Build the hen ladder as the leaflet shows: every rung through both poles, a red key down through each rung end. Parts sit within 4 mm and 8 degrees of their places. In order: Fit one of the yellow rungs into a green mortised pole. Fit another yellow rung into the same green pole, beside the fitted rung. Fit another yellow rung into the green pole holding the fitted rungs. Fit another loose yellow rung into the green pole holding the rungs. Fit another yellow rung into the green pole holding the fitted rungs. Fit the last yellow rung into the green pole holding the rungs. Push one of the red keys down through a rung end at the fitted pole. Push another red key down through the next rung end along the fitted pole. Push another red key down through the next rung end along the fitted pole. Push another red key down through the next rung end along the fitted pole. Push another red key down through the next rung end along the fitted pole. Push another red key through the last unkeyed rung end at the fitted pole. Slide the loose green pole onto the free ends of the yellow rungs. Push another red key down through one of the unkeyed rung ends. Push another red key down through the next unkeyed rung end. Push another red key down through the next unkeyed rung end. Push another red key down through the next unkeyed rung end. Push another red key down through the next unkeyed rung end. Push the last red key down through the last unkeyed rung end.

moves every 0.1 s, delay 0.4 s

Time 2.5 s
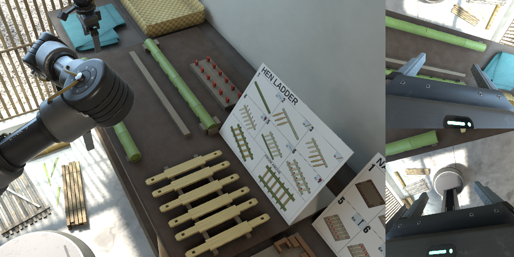C547 R424710438500600500549500413110e458626388 L410714551500600500451500587110e350629556

hold
R500498500 L500498500
R500493500e500494500 L500493500e500494500
R500487500e500487500 L500487500e500487500
R499481500e500480500 L500480500e500480500
R499476499e499477499 L499476500e500477499
R500473499e499475498 L500473500e499476499
R500475500e500477499 L500476499e500477500
R500477500e500477500 L500477499e500477500
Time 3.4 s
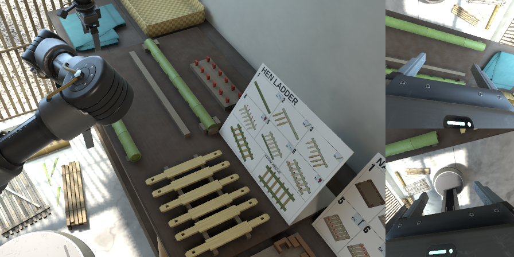C547 R424706438500600500549500413110e457621388 L410710551500600500451500587110e350624556

R500478500e500478500 L500477500e500477500
R500478500e500478500 L500477500e500478500
R500478500e500478500 L500477500e500478500
R500478500e500478500 L499479500e500478500
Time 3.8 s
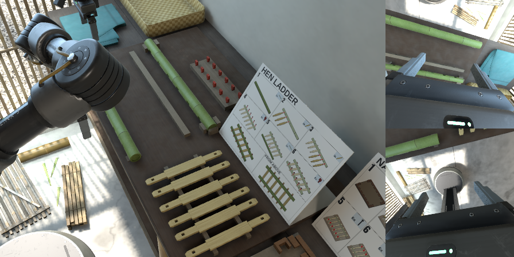C547 R424696438500600500549500413110e457611388 L410700551500600500451500587110e350615556

R500479500e500479500 L499479500e500479500
R500479500e500479500 L500479500e500479500
R500480500e501480500 L500480500e500480500
R500481500e501480500 L500481500e500480500
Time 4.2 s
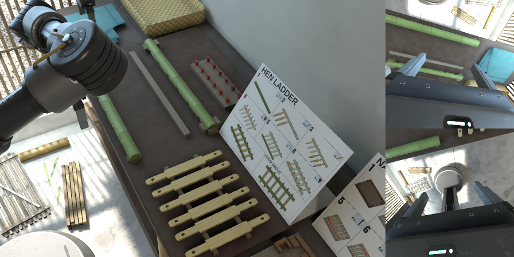C547 R424687438500600500549500413110e457602388 L410691551500600500451500587110e350605556

R500480499e500479500 L500479499e500480500
R499479499e500479500 L500479500e500479500
R499482500e501481501 L500482500e501481501
R500488500e502486503 L500488500e501485502
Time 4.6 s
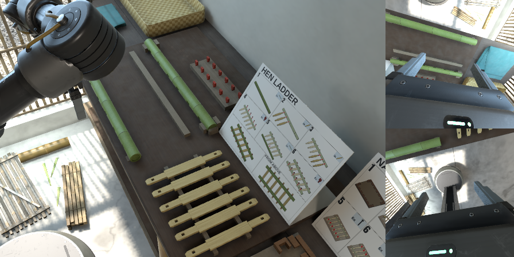C547 R424678438500600500549500413110e457593388 L410682551500600500451500587110e350597556

hold
L500500500
hold
hold
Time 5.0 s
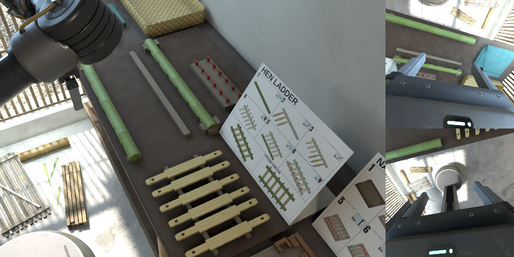C547 R424670438500600500549500413110e458586388 L410674551500600500451500587110e350589556

hold
B500500499
B501500494
B503500486
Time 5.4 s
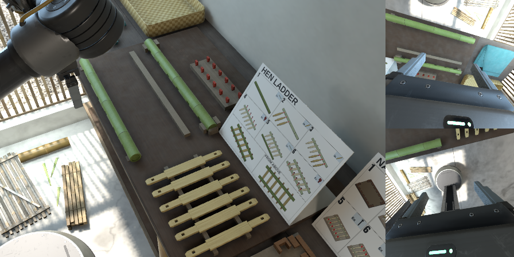C547 R425670438500600500549500413110e458585388 L410674551500600500451500587110e350589556

B505500475
B506500464
R502500498 L503500498 B508500455
B510500446
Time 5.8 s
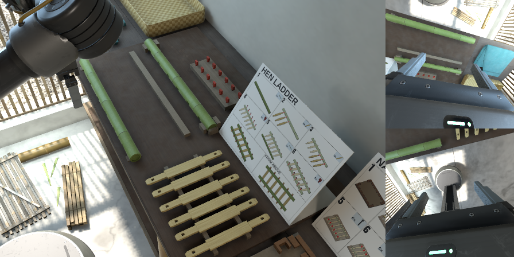C547 R425670437500600500548500412110e458585387 L411674550500600500452500588110e353589556

B511499439
R500500499 L501499499 B512499432
B514499426
B515499422
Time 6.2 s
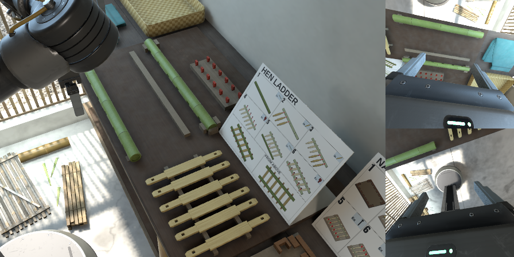C547 R429670428500600500538500408110e456585373 L428674542500600500462500592110e373589554

B515499418
L501500498 B515499417
B516499414
B516499414
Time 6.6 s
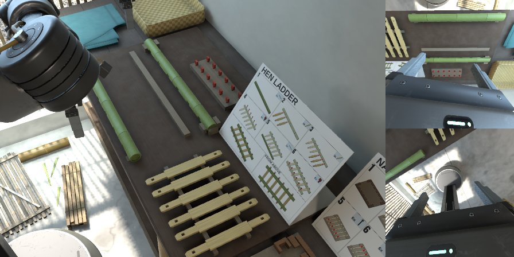C547 R434670413500600500522500402110e452585356 L453674525500600500478500598110e397589547

R499500499 B515499416
B515499420
B514499424
B513499429
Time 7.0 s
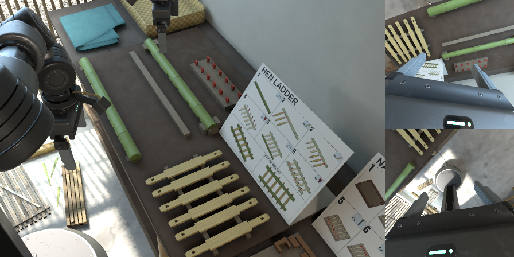C547 R437670388500600500495500400110e437585325 L485674491500600500505500600110e442589524

B512499435
R499499501 B511499443
L499499501 B509499452
L499500502 B507499460
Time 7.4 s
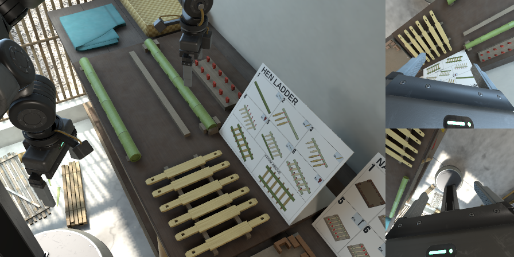C547 R434670366500600500472500404110e420585306 L505674456500600500528500596110e469589499

B506500470
B504500480
R500499502 L500499502 B502500490
L500499503
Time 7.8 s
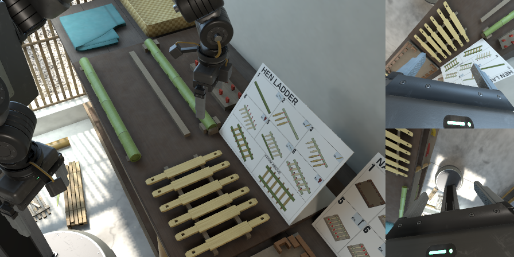C547 R429670352500600500458500409110e406585296 L513674429500600500543500590110e483589479

hold
hold
L500500500
hold
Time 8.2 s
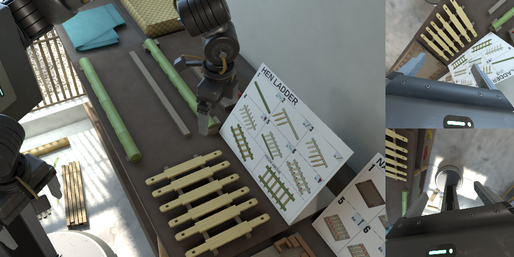C547 R427670348500600500453500412110e403585293 L514674421500600500547500588110e486589474

hold
R500500500
hold
R500500501
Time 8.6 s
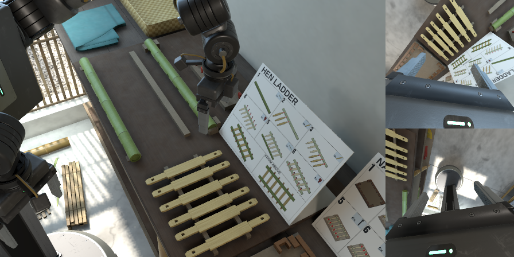C547 R427670349500600500453500412110e403585294 L514674422500600500547500588110e486589475

hold
hold
L499503500500502500500
L498509501500506500500
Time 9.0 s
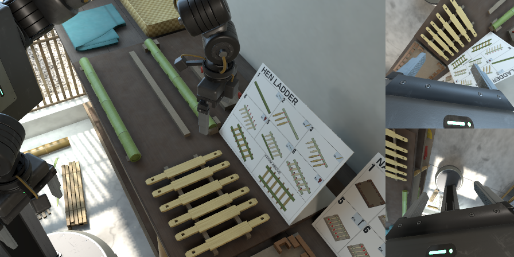C547 R427670348500600500453500412110e403585294 L514674422500600500547500588110e486589475

L497518502501512501500e506513501
L495527503501517501500e509520501
L493535504501523501500e511526502
L490541505501528501500e511530504
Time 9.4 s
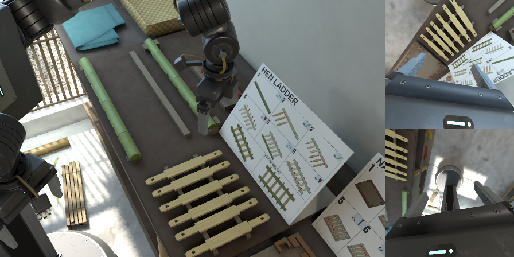C547 R427670348500600500453500412110e403585294 L514675422500600500550500586110e487590475

L487546506501532501500e511535505
L484550508500535501500e511541507
L480552509500539502500e510544509
L478553511500540502500e507543509
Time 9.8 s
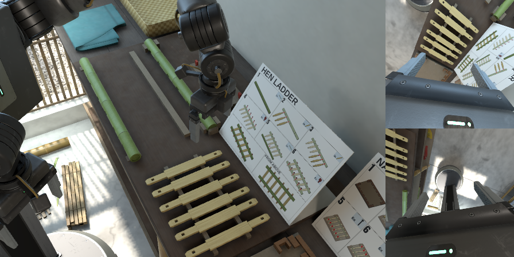C547 R427670349500600500453500412110e403585294 L511689423499600502575500567110e491600476

L475554513499542502500e504546511
L473551513498542501500e502546517
Re501499500 L471547514498541501500e499545517
L470544515498540501500e496544518
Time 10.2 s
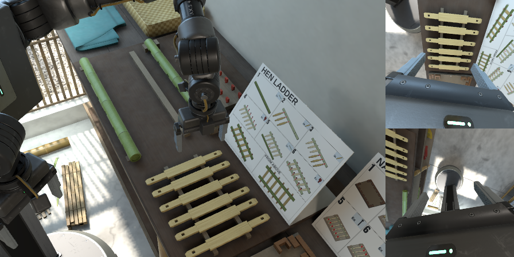C547 R427670349500600500453500412110e403585294 L504710427498600504598501519110e495617479

R499500500 L471539515498538500500e494540517
L472533515498535500500e492536517
L474528514498532500500e492530516
L476524513498528499500e491526515
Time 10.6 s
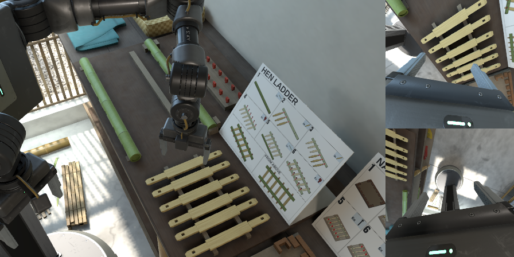C547 R427670349500600500453500412110e403585294 L493728432498600503595503468110e495631483

L480519511499524499500e492522513
L484514509499519499500e493516510
L488510507500514500500e495512508
L492506505500509500500e496509506
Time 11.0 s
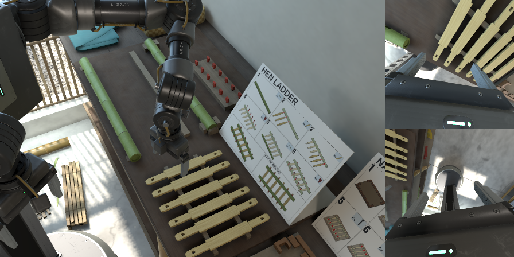C547 R427670348500600500453500412110e403585294 L481743438499600501565501424110e491649492

L496503502
hold
hold
L500501500500500500460
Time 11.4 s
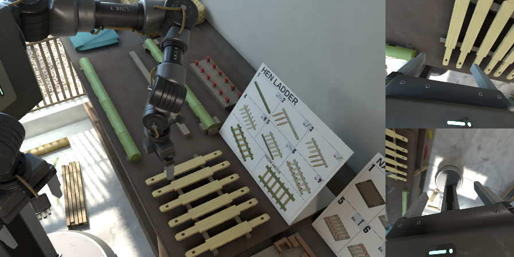C547 R427670349500600500453500412110e403585294 L476747441500600500547500412110e489654495

L500506500500500500460
L500513501500500500460
L500517501500500500460
L501518500500500500460
L501518500500500500466
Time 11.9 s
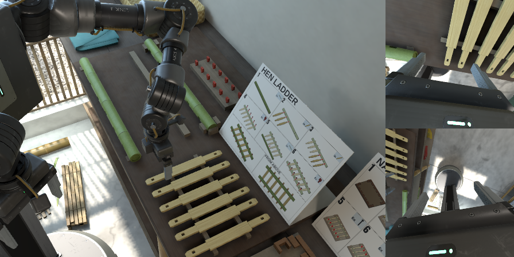C547 R427670348500600500453500412110e403585294 L476748441500600500546500411100e488655495

L501516500
L500515501
L500513500
L500515500
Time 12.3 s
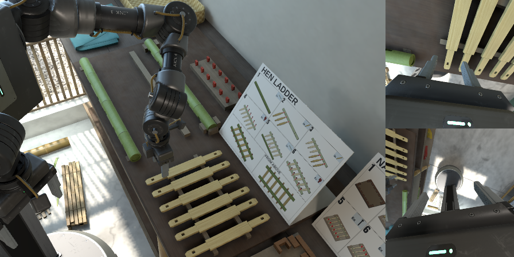C547 R427670349500600500453500412110e403585294 L476755441500600500546500411043e487660495

L500516499
L500517500
L500514500
L500508500
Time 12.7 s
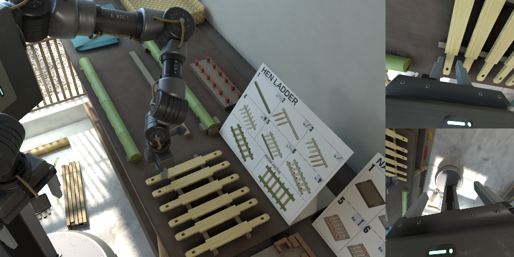C547 R427670348500600500453500412110e403585294 L476761442500600500546500411030e486663494

L500503500
hold
L500499500500500500470
L500499500
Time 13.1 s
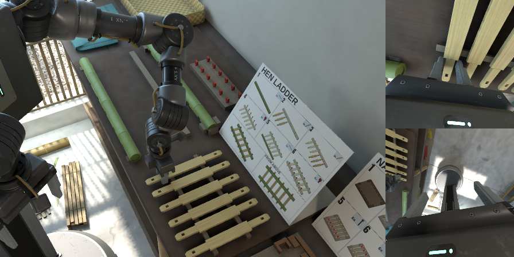C547 R427670348500600500453500412110e403585294 L476768441500600500546500411030e485667493

hold
hold
L500499500
L500491500
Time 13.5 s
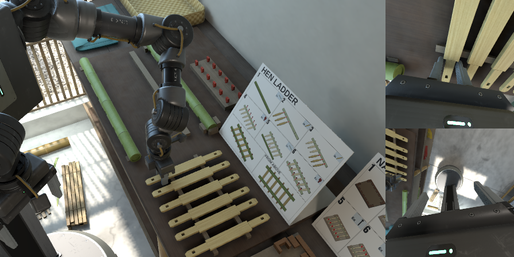C547 R427670348500600500453500412110e403585294 L476768441500600500546500411019e485667493

L499483502
L495477510
L489477521e498483521
L482484534500500501500e491485534
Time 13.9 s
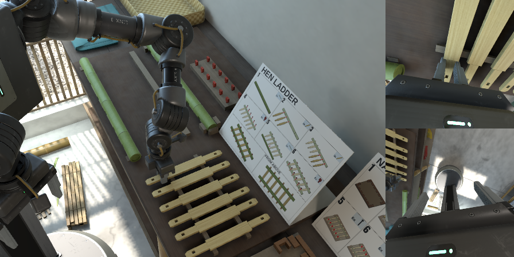C547 R427670348500600500453500412110e403585294 L476767441500600500546500411019e485666494

L476494544e484489542
L474499550499500501500e477489549
L474499550499500501500
L475499549
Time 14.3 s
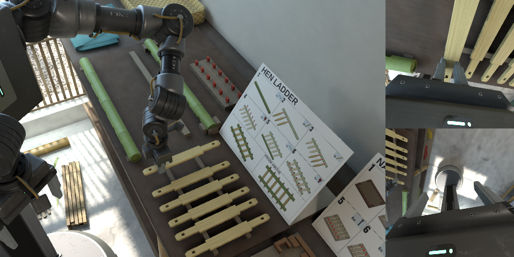C547 R427670348500600500453500412110e403585294 L472758449500600500546500411019e484660502

L474499549500500501500
L474498550
L475498549499500501500
L474499549
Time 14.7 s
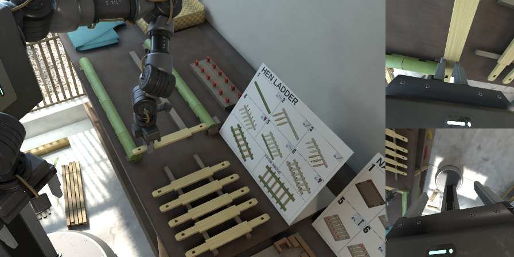C547 R427670349500600500453500412110e403585294 L462758469498600499546500411019e473655522

L474499550499500501500
L474499550
L475498549500499501500
L475498548500500501500
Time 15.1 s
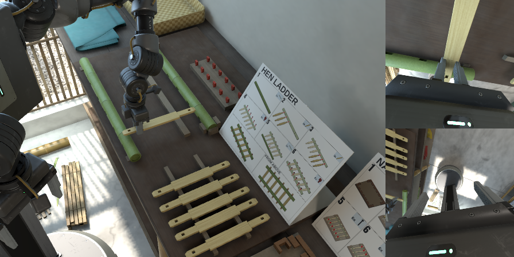C547 R427670348500600500453500412110e403585294 L451757489497600498546500411019e458646539

L474498549
L474499550499500501500
L474499549e481481509
L474498549e485484506
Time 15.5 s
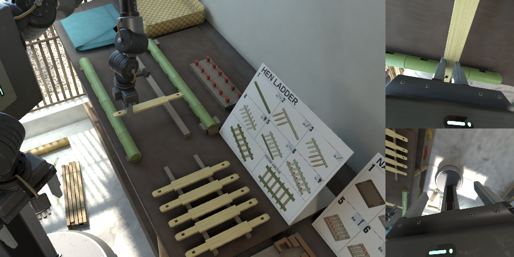C547 R427670349500600500453500412110e403585294 L440757509495600498546500411019e446635548

L475498548500500500500e494487502
L474498549500500501500e503494498
L475499550500500501500e507499497
L475499549500500501500e510505496
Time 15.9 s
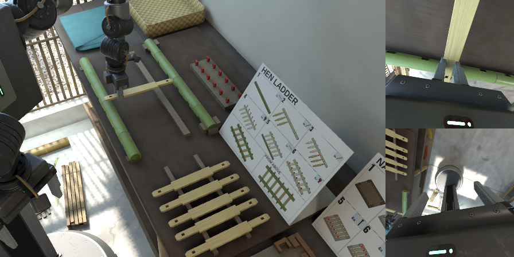C547 R427670349500600500453500412110e403585294 L429756530494600497547500411019e438626551

L475499549500500501500e510513496
L475499549500500501500e507520497
L475499549e505527498
L475502547500500500500
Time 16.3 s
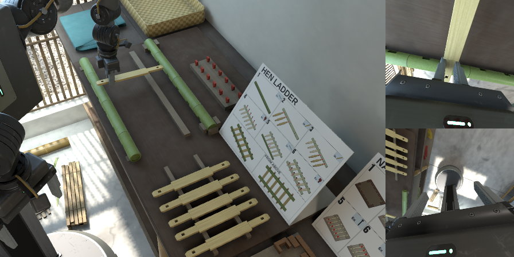C547 R427670348500600500453500412110e403585294 L418756550493600496546500411019e441626550

L475505545500500501500
L483512532
L490517518
L496513507
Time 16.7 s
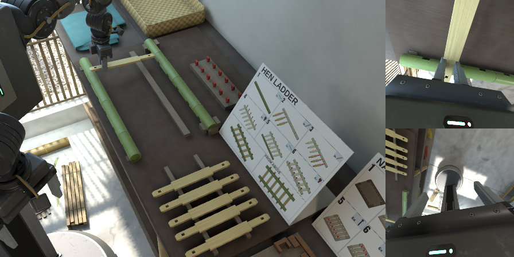C547 R427670349500600500453500412110e403585294 L408756570491600496546500411019e443636549

hold
L500499500
hold
L500500500
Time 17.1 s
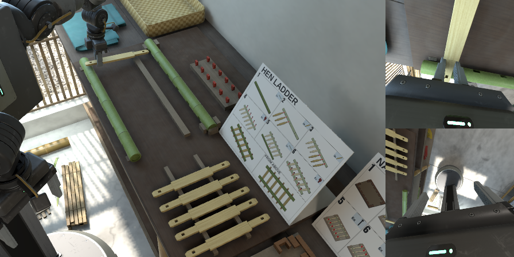C547 R427670349500600500453500412110e403585294 L403761579491599495546500411019e439648550

L504501502
L508502504
L511503505500501499500
L511504505501501498500
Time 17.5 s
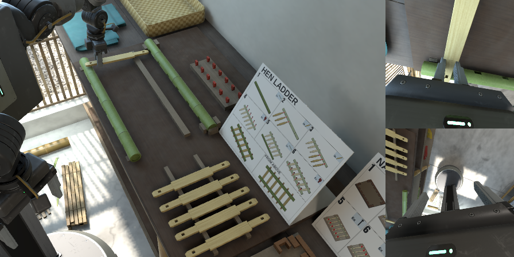C547 R427670348500600500453500412110e403585294 L403761579491599496546500411019e439648550

L510506505501500497500
L510507505502500496500
L511509506502500496500
L513510507503500495500
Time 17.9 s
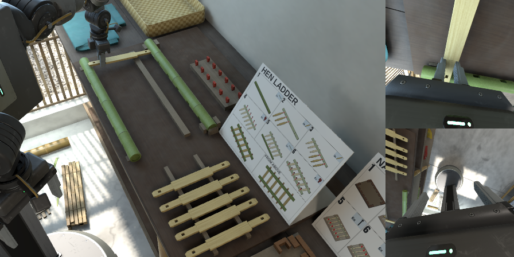C547 R427670349500600500453500412110e403585294 L407763581492600496546500411019e439649549

L516508508502500496500
L520504510502500497500
L521501511
L519500509
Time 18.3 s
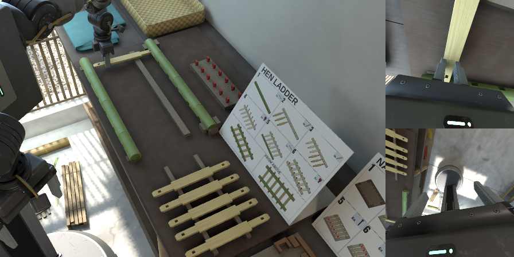C547 R427670349500600500453500412110e403585294 L411766584497600499546500411019e438652549

L512499506
hold
hold
L501500501500500500513
